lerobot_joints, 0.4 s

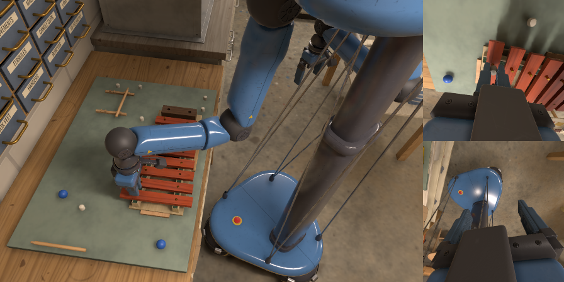R joints 4 -40 142 0 -102 1, 195 -223 127, 0 0 -100, -7 -100 0, 94. L joints 75 1 107 0 -108 -30, 172 561 101, 0 0 -100, 70 -71 0, 15. Torso joints 770. Base. Camera -307 695 930, 46 -41 -79, -62 -79 4
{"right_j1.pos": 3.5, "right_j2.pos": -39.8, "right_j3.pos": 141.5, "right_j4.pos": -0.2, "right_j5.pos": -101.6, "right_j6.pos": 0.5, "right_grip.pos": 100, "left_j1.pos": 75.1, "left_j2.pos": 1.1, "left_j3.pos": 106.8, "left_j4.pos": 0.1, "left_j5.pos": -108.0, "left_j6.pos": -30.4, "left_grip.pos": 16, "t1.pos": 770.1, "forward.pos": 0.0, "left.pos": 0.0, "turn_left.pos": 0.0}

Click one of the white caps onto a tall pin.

{"right_j1.pos": 3.5, "right_j2.pos": -39.8, "right_j3.pos": 141.5, "right_j4.pos": -0.2, "right_j5.pos": -101.6, "right_j6.pos": 0.5, "right_grip.pos": 100, "left_j1.pos": 75.2, "left_j2.pos": 0.8, "left_j3.pos": 105.5, "left_j4.pos": 0.1, "left_j5.pos": -106.3, "left_j6.pos": -30.5, "left_grip.pos": 0, "t1.pos": 770.1, "forward.pos": -0.1, "left.pos": 0.1, "turn_left.pos": 0.0}
